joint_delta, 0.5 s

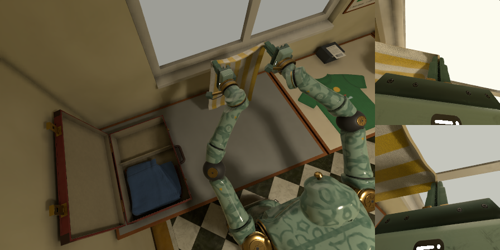R joints 137 17 -91 58 -152 57 -46, 829 -138 496, 100 1 -5, 5 1 100, 3. L joints 126 12 -69 57 46 -66 -21, 829 114 489, 100 0 -5, 5 0 100, 3. Torso joints 142. Base. Camera 324 379 1110, 41 -8 -91, -34 -94 -7

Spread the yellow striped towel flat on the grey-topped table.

R485480507454494463504497 L499481492450471553485497 B500500500
